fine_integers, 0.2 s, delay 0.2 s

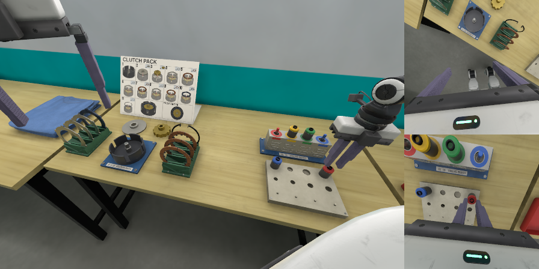R 267 -574 91, 0 0 -100, -62 -78 0, 25. L 493 87 350, 0 0 -100, 0 -100 0, 128. Base. Camera 146 -36 517, 68 -32 -66, -43 -91 0
26675,-57374,9139,-29655,10323,-39,2496,49261,8685,34970,31414,-1,41,12800,0,0,0

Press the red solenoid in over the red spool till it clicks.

26637,-57416,7356,-29656,10321,-36,2496,49260,8685,34965,31414,0,40,12800,14,1,5
